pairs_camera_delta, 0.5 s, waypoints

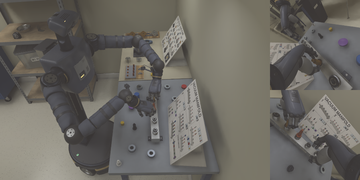R 66 144 1154, 7 72 69, 98 -17 7, 32, tips 15 23 124, 24 70 125, 6 71 126, -10 41 65, -21 39 60. L 120 51 1314, 9 73 68, 33 -67 67, 32, tips 15 -23 124, 24 -70 126, 6 -70 126, -10 -41 64, -21 -39 59. Base. Camera 1062, -7 -72 -69

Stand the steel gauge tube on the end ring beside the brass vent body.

R: grip=-1 thumb thumb_x=+0 thumb_y=+0 thumb_z=+0 ring ring_x=+0 ring_y=+0 ring_z=+0 little little_x=+0 little_y=+0 little_z=+0 | L: position x=+10 y=-125 z=-114 rotation rx=-0.9 ry=-6.9 rz=-6.2 grip=-1 thumb thumb_x=+0 thumb_y=+1 thumb_z=+0 index index_x=+0 index_y=+0 index_z=+0 middle middle_x=+0 middle_y=+0 middle_z=+0 ring ring_x=+0 ring_y=+1 ring_z=+2 little little_x=+0 little_y=+0 little_z=+1 | base forward=+0 left=+0 turn_left=+0.0
